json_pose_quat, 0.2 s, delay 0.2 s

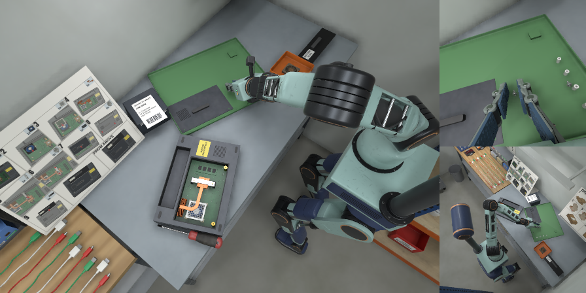R 553 5 38, 64 -29 -71, -41 -91 0, 20. Base. Camera 177 574 884, 27 -36 -89, -79 -61 0
{"arm": {"position": [0.553, 0.005, 0.038], "rotation": [0.082, 0.904, -0.193, 0.372], "gripper": 0.020}, "base": [0.000, 0.000, 0.000]}

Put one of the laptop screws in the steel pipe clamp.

{"arm": {"position": [0.551, 0.005, 0.033], "rotation": [0.081, 0.905, -0.189, 0.373]}}
